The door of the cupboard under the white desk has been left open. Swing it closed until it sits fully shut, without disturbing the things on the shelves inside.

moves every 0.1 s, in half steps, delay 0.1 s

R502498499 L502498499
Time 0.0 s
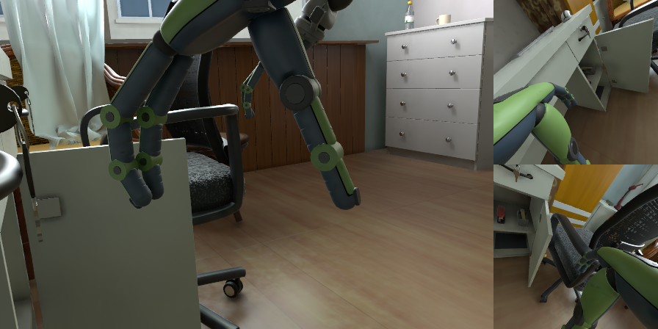C511 R517517462500600500405500531118t515472641i523610644m506610644e601388438 L497516316500600500595500469118t515527641i523390644m506390644e563380278

R503504497501500502500
R505512496501498504500
R508530493504496510500
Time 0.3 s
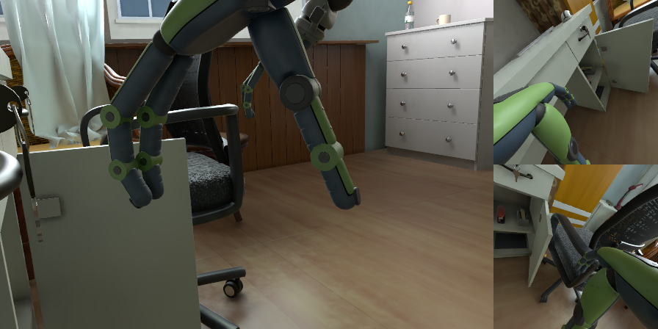C511 R517517462500600500405500531118t515472641i523610644m506610644e601388438 L497516316500600500595500469118t515527641i523390644m506390644e563380278

R511548488504492517500
R508570485505488524500
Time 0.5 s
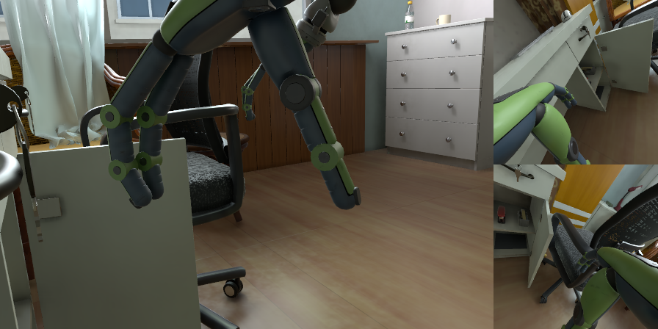C511 R518519462498600501405498530118t515472641i523610644m506610644e601389440 L497516316500600500595500469118t515527641i523390644m506390644e563380278

R501588483506484532500
R484596485506482537500
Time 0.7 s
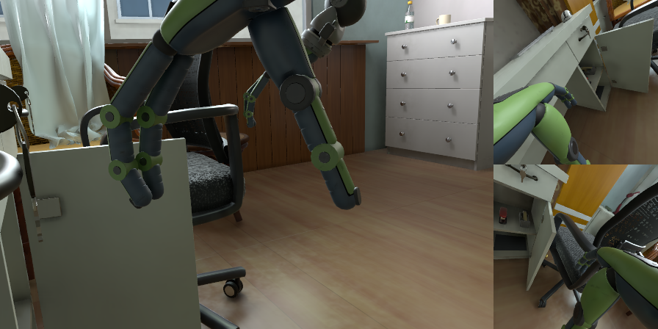C511 R518524461492600503404492527118t515472641i523610644m506610644e601392444 L497516316500600500595500469118t515527641i523390644m506390644e563380278

R466598485506480540500
R444592487504478541500
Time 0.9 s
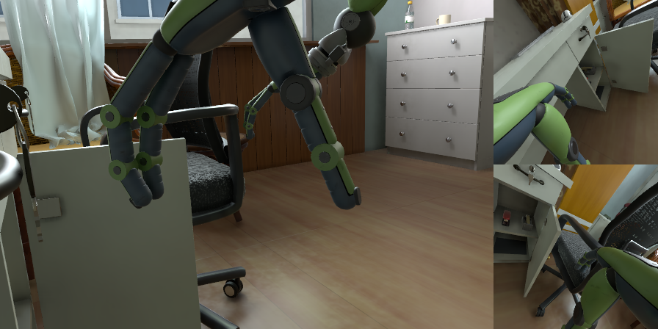C511 R517532460482598504404482522118t515472641i523610644m506610644e599399452 L497516316500600500595500469118t515527641i523390644m506390644e563380278

R426586490504478541500
R407574490503478540500
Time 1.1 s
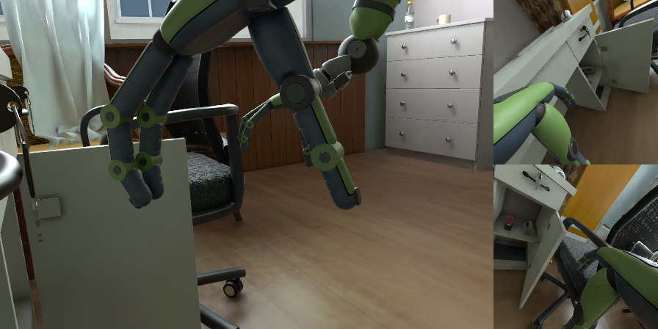C511 R512540459471596504406471516118t515472641i523610644m506610644e595409458 L497516316500600500595500469118t515527641i523390644m506390644e563380278

R394560491503480537500
R387544489502480533500
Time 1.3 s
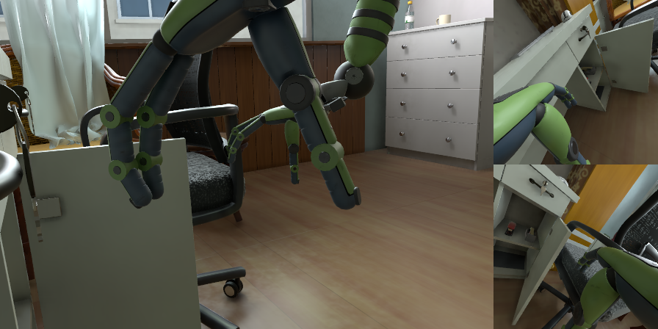C511 R504547458460592503409460510118t515472641i523610644m506610644e591420463 L497516316500600500595500469118t515527641i523390644m506390644e563380278

R383532487501482528500
R390522486503484524500
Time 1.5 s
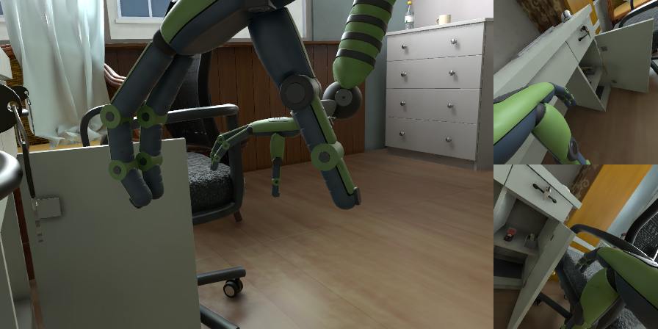C511 R495551457451587501413451504118t515472641i523610644m506610644e587430466 L497516316500600500595500469118t515527641i523390644m506390644e563380278

R402512484501488520500
R424504486502490514500
